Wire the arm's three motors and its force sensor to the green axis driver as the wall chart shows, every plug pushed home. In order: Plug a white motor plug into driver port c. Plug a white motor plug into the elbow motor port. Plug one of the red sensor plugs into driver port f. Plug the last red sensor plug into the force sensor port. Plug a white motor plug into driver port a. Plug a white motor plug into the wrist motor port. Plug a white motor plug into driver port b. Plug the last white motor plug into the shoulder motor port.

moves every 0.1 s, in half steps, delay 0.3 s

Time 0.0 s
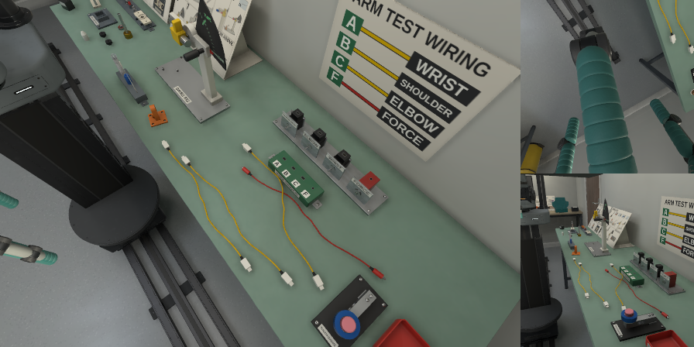C560 R418591273510600501565493576128e382509323

hold
B501500502
B503500507
B505500513
B508500520
B512500527
B516499534
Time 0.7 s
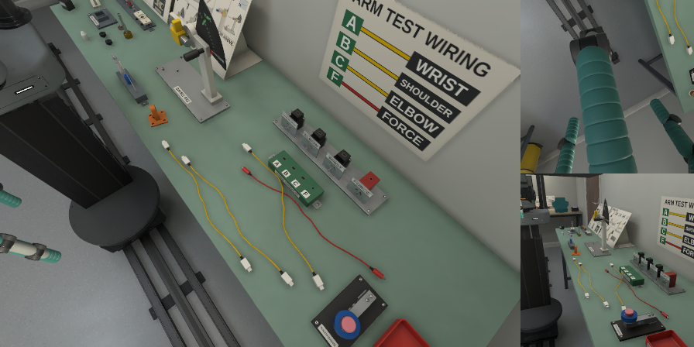C560 R419591274510600502564493577128e383509323

B518498539
B521498545
B525497551
B528496556
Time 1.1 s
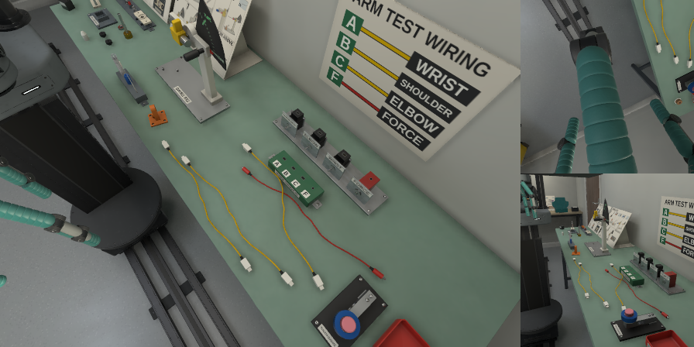C560 R432591278509600502557493582128e390509324

B531494562
B533491567
B536489570
B539487573
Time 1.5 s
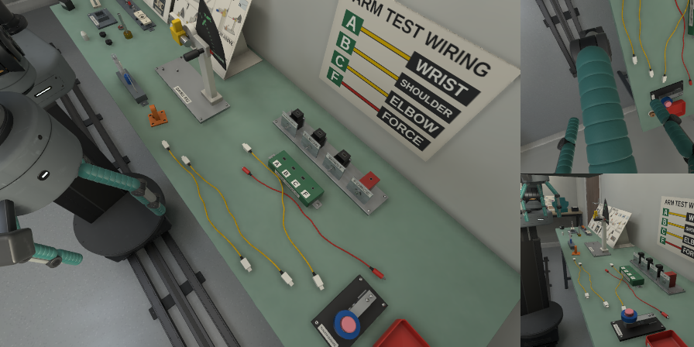C560 R453591288509600504543493590128e404509327

B541483577
B542479580
B542476583
B542473585
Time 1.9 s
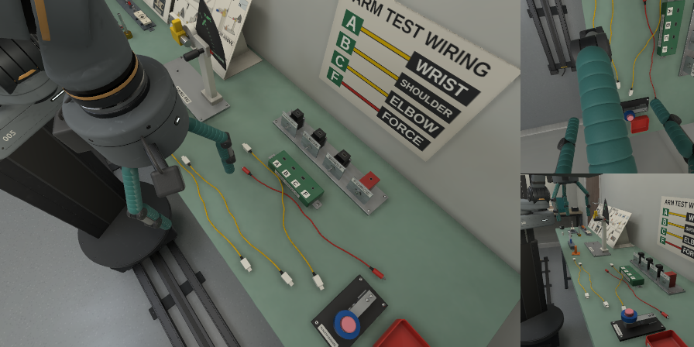C560 R478591302508600506523493597128e421509330

B542470586
B540467585
B538464586
B535462586
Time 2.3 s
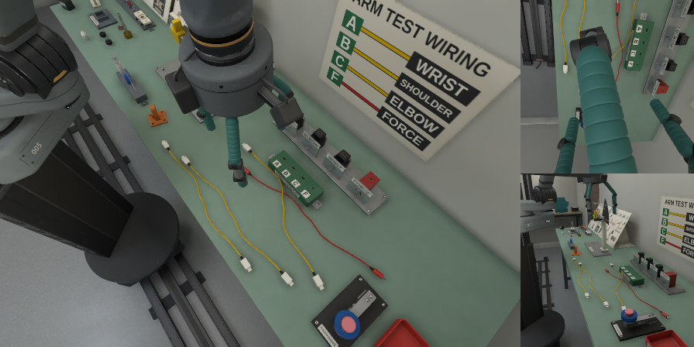C560 R499591321506600507499493600128e438509334

B532460585
B529459584
B525460581
B521461578
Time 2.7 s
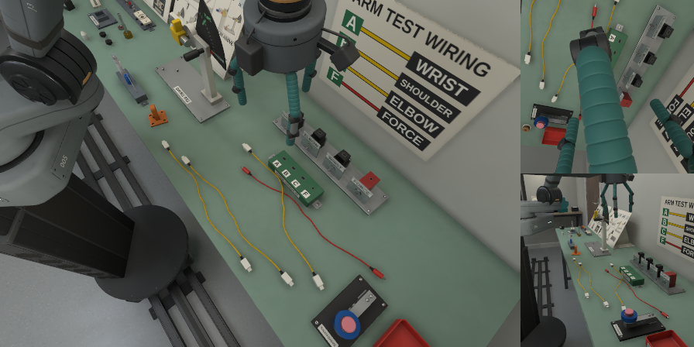C560 R513591341504600509473493596128e451509339

B517462575
B514463573
B512465568
B509468563
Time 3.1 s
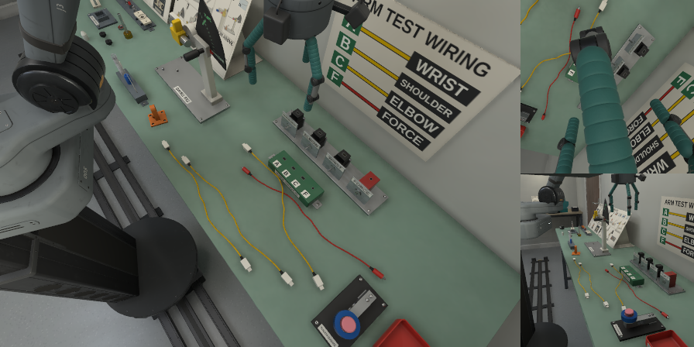C560 R517591359502600509451493587128e457509343

B506471559
B504475553
B503477548
B502480543
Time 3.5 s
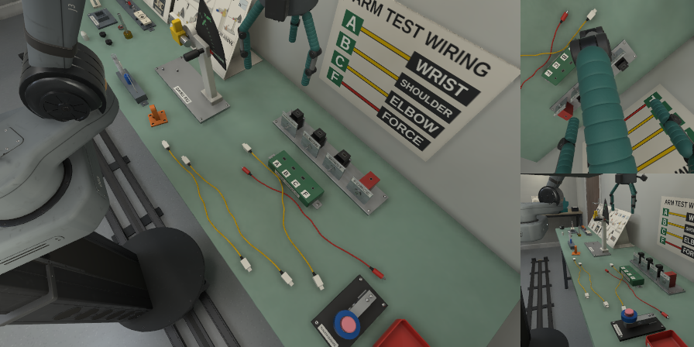C560 R513591373500600509435493575128e458509345

B501484536
B500487529
B499490523
B500493516
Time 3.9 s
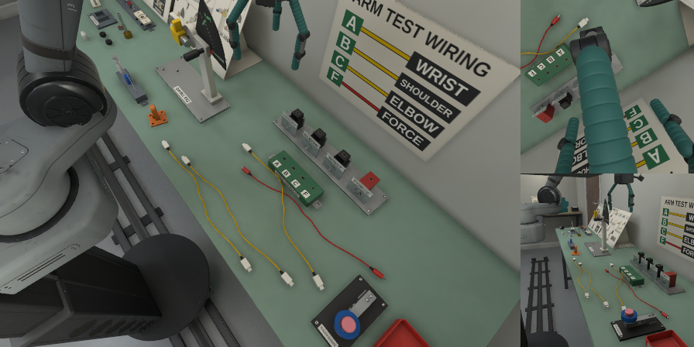C560 R507591382499600509425493566128e456509347

B500496510
hold
hold
hold
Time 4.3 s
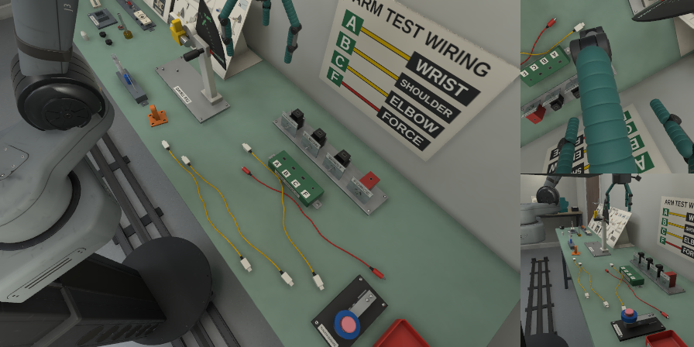C560 R503591385498600509421493561128e455509347

hold
hold
hold
R499508497502498501460
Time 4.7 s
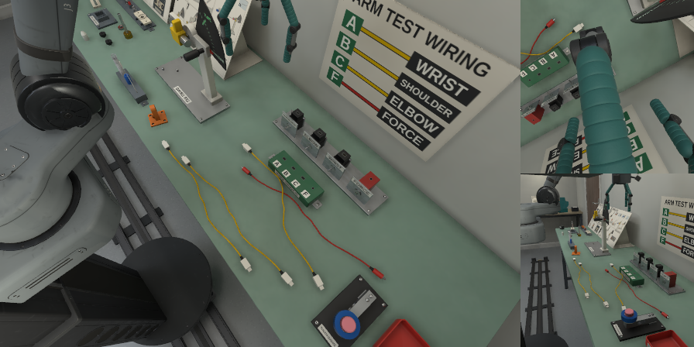C560 R502591386498600510421493561128e454509347

R499520497508494503460
R498548493518484504460
R499574487530474507460
R496590482535470509460
